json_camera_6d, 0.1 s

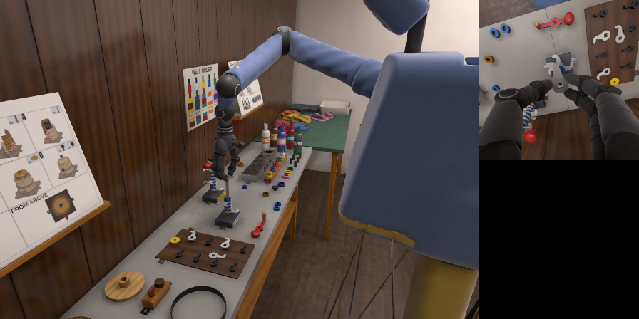R -53 62 1263, 1 93 37, -61 30 -73, 22, tips 0 -23 176, 15 22 178, -15 20 178. Base. Camera 736, -1 -93 -36
{"arm": {"position": [-0.053, 0.062, 1.263], "rotation": [0.790, 0.216, -0.574, -0.613, 0.299, -0.731], "gripper": 0.022, "thumb": [0.000, -0.023, 0.176], "index": [0.015, 0.022, 0.178], "middle": [-0.015, 0.020, 0.178]}, "base": [0.000, 0.000, 0.000]}

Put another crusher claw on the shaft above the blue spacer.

{"arm": {"position": [-0.053, 0.073, 1.267], "rotation": [0.789, 0.215, -0.575, -0.614, 0.298, -0.731], "gripper": 0.007, "thumb": [0.000, -0.016, 0.173], "index": [0.015, 0.014, 0.175], "middle": [-0.015, 0.014, 0.176]}, "base": [0.000, 0.000, 0.000]}
